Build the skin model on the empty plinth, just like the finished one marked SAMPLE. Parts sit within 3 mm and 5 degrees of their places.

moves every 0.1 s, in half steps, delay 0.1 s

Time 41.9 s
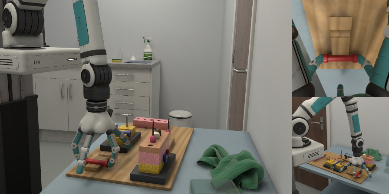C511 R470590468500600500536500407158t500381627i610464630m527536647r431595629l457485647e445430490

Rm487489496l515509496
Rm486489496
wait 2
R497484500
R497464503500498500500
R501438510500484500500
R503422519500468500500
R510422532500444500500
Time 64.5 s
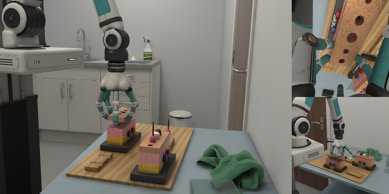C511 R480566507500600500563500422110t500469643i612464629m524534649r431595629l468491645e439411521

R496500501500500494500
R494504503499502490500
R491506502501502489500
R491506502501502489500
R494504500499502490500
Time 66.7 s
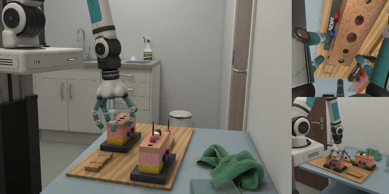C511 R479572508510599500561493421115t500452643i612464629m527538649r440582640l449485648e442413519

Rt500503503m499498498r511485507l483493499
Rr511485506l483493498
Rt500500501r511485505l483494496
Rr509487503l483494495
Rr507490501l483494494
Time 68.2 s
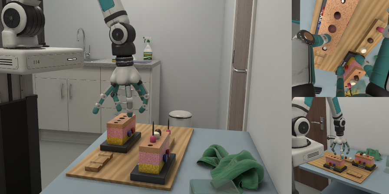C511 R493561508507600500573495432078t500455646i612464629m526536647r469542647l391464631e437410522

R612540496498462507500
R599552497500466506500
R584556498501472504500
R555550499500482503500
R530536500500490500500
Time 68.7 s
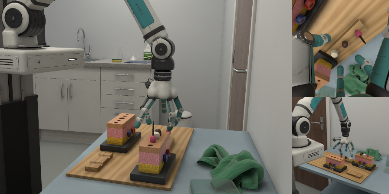C511 R520573507500600500590500457078t500455646i612464629m526536647r470541646l388464629e459427521

R510518499
hold
R499496499499500499500
hold
R497498500
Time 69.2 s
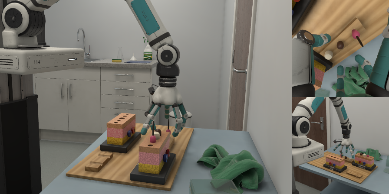C511 R523577507500600500592500460078t500455646i612464629m526536647r470541646l388464629e463433521

Rt500511500m494491500r507491500
Rt500514501m494492501r506492502
Rt500512500m494492500r506492501
Rm495494500r506491500
Rr507491499
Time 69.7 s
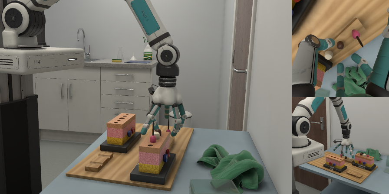C511 R523577507500600500592500460056t500468647i612464629m520528647r476533648l388464629e463432521

hold
hold
Rr501498500
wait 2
R497514500
R497528500
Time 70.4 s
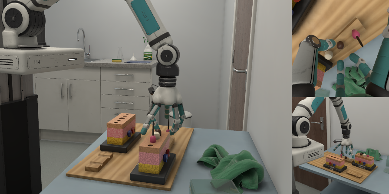C511 R523577507500600500592500460045t500469646i612464629m518525647r482525647l388464629e463432521

R497536500
R497532500
R497518500
R497504500
hold
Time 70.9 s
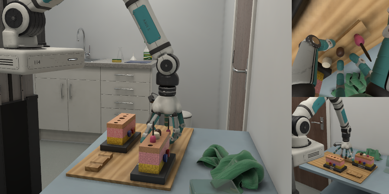C511 R523585507500600500592500460045t500469646i612464629m518525647r482525647l388464629e467438520

hold
Rt500511500m495493500r505493500
Rt500511502m496493501r505494501
Rt500513501m496493501r505494501
Rt500509499m495493500r505494500
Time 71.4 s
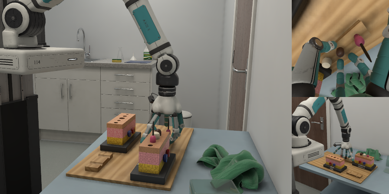C511 R523585507500600500592500460034t500477647i612464629m515521648r485521647l388464629e467438520

Rm494492499r505492499
Rt500503499
hold
Rt500503499m496495497r504494498
Rt500505498m494494496r506493496
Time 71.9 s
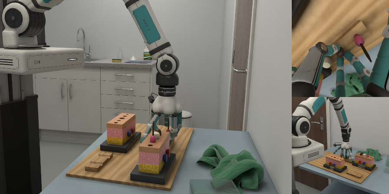C511 R523585507500600500592500460017t500484647i612464629m510513648r490514648l388464629e467438520

Rt500507498m493493495r508491495
Rt500509497m492492494r509491494
Rt500511495m492492493r510491492
R497496500t500512493m491492493r509492493
R499484499
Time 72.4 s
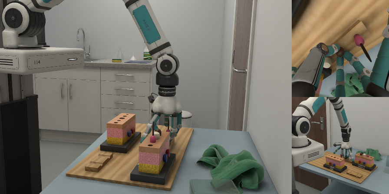C511 R523585507500600500592500460014t500484648i612464629m509511647r491512647l388464629e467438520

R499468499
R497450500
R493438501
R477436510
R456440520
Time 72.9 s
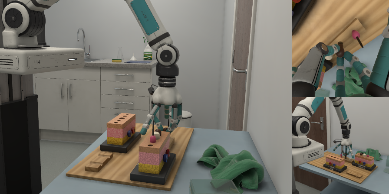C511 R523575507500600500592500460014t500484648i612464629m509512647r491512647l388464629e462431521

R432444532
R414444539
R405448544
R404454546
R411464542
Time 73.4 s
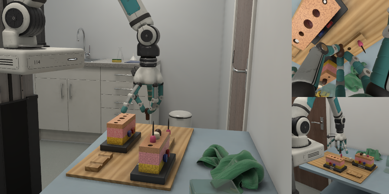C511 R504560516501600500592499460014t500484648i612464629m509512647r491512647l388464629e446414527

R423474537
R443486527
R464496516
R483500508
hold
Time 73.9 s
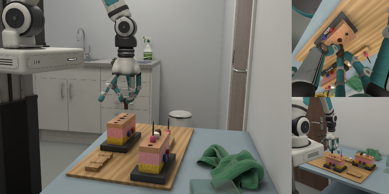C511 R487555525501600500592499460014t500484648i612464629m509512647r491512647l388464629e432406532

hold
hold
hold
R499514499500500503500
R500528500497500505500
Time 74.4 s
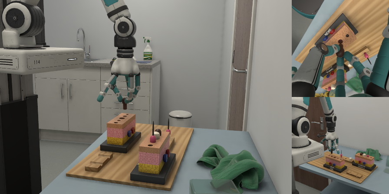C511 R486555525500600500592500460014t500484648i612464629m509512647r491512647l388464629e432406532

R500526500494500505500
R500516500
R499514499
R497514500500500500500
R497510500
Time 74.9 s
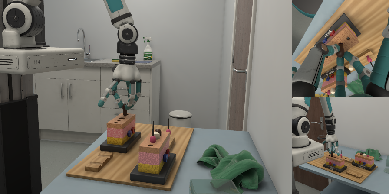C511 R487561526497600497592502460014t500484648i612464629m509512647r491512647l388464629e439409532

hold
hold
hold
R496504498
R496512498
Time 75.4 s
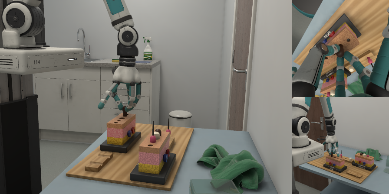C511 R487563526497600497592502460014t500484648i612464629m509512647r491512647l388464629e440410532

R497516500
R499516499
R499512499
R497508500
R497504500
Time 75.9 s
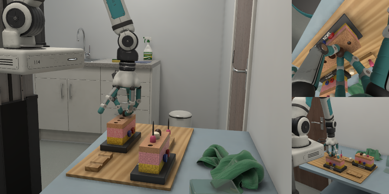C511 R487567525496600497592502460014t500484648i612464629m509512647r491512647l388464629e444412531

hold
hold
Rt500490500m505506500r495506500
Rt500490498
Rt500489498m504506500r496506500
Rt500488499m504507500r496507500
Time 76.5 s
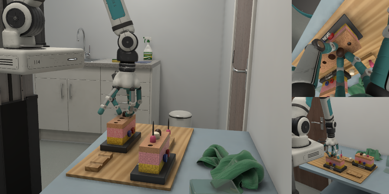C511 R486567526497600497592502460026t500477646i612464629m512516646r488516647l388464629e444413531

Rt500494501m504507500r496507500
Rt500499501r497505500
Rm502503501
hold
Rt500501500
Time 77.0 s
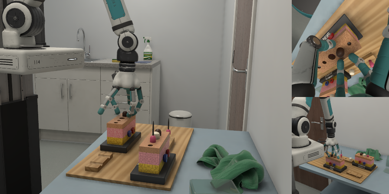C511 R486567526497600497592502460041t500471646i612464629m517523647r484523647l388464629e444413531

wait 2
R497484500
R499468499
R507458496
R523460496
R553472490501500499500
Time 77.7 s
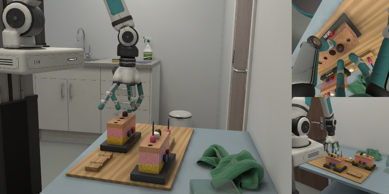C511 R487562525497600497592502460041t500471646i612464629m517523647r484523647l388464629e440410532

R583486485503500497500
R606500480503500497500
R613508479503500497500
R604516482502500496500
R589518485502500496500
